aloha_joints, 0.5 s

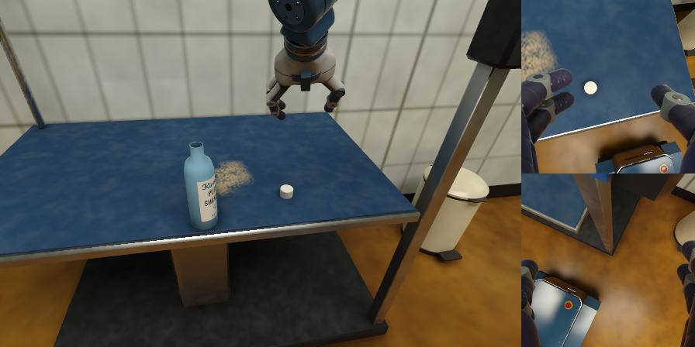R joints 171 21 121 -6 -23 59, 533 -232 307, 44 25 -86, 47 -88 -2, 126, tips 0 -75 146, 12 74 147, -12 74 147. L joints 145 9 101 36 -17 38, 661 215 235, 51 -23 -83, -24 -96 12, 72, tips 0 49 146, 12 -40 147, -12 -40 147. Torso joints 569. Camera 162 392 441, 81 -16 -57, -18 -98 3
[2.539, 0.150, 1.755, 0.636, -0.295, 0.670, 0.57, 0.000, 0.049, 0.146, 0.012, -0.040, 0.147, -0.012, -0.040, 0.147, 2.991, 0.362, 2.119, -0.108, -0.408, 1.034, 1.00, 0.000, -0.075, 0.146, 0.012, 0.074, 0.147, -0.012, 0.074, 0.147, 0.569]

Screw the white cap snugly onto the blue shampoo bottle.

[2.258, -0.026, 1.528, 0.079, -0.322, 1.475, 0.42, 0.000, 0.038, 0.146, 0.012, -0.035, 0.147, -0.012, -0.035, 0.147, 2.992, 0.362, 2.119, -0.107, -0.409, 1.033, 1.00, 0.000, -0.075, 0.146, 0.012, 0.074, 0.147, -0.012, 0.074, 0.147, 0.569]
